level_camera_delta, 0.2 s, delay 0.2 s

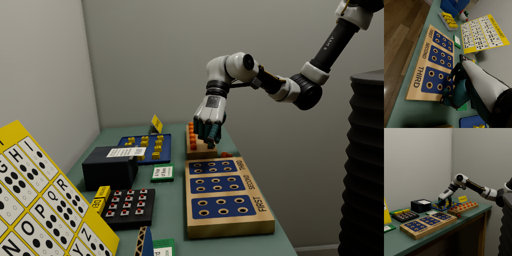R 43 284 804, -10 99 2, -30 -1 -95, 18, tips 17 24 107, 17 70 107, 6 43 74, -10 40 66, -21 39 59. Base. Camera 365, -2 27 96, 100 6 0

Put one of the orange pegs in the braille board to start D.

R528514590502484508501t500499501i500500500m500500500l501500499 B500500500
